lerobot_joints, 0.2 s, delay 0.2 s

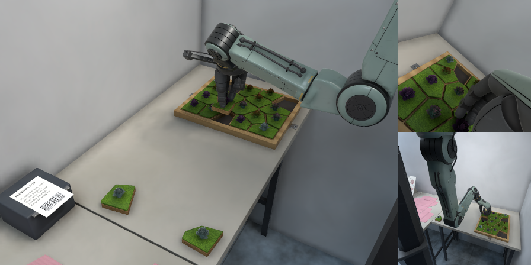R joints -35 2 101 -36 -95 75, 504 154 95, 0 1 -100, 70 -72 0, 25, tips 20 34 149, 31 78 150, 8 78 150, -14 51 69. Torso joints 771. Base. Camera -337 622 671, 73 -33 -59, -40 -92 2
{"j1.pos": -35.0, "j2.pos": 2.4, "j3.pos": 101.4, "j4.pos": -36.4, "j5.pos": -95.5, "j6.pos": 74.8, "grip.pos": 22, "thumb_x.pos": 19.7, "thumb_y.pos": 33.6, "thumb_z.pos": 148.6, "index_x.pos": 31.4, "index_y.pos": 78.0, "index_z.pos": 149.8, "middle_x.pos": 8.5, "middle_y.pos": 78.3, "middle_z.pos": 150.0, "ring_x.pos": -13.8, "ring_y.pos": 50.8, "ring_z.pos": 69.4, "t1.pos": 770.6, "forward.pos": 0.0, "left.pos": 0.0, "turn_left.pos": 0.0}

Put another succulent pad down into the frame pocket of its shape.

{"j1.pos": -35.2, "j2.pos": 2.9, "j3.pos": 96.6, "j4.pos": -36.9, "j5.pos": -93.5, "j6.pos": 78.8, "grip.pos": 9, "thumb_x.pos": 19.8, "thumb_y.pos": 40.0, "thumb_z.pos": 147.1, "index_x.pos": 30.7, "index_y.pos": 74.3, "index_z.pos": 148.9, "middle_x.pos": 8.4, "middle_y.pos": 75.9, "middle_z.pos": 149.4, "ring_x.pos": -13.8, "ring_y.pos": 50.8, "ring_z.pos": 69.3, "t1.pos": 770.6, "forward.pos": 0.0, "left.pos": 0.0, "turn_left.pos": 0.0}
